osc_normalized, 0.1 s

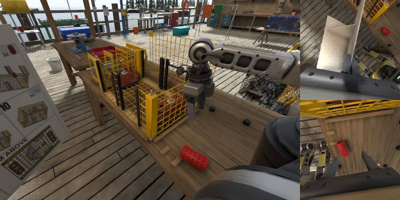R 272 -417 925, -16 -3 -99, 10 -99 1, 70. L 362 128 1178, 19 -28 -94, -83 -56 0, 3. Base. Head -40 36. Camera 107 -56 1235, 62 -52 -59, -64 -77 0

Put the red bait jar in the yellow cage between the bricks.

[-0.065, 0.082, -0.114, 0.030, 0.035, 0.057, -0.27, 0.000, 0.000, 0.000, 0.000, 0.000, 0.000, 1.00, 0.000, 0.000, 0.000, 0.000, 0.000]
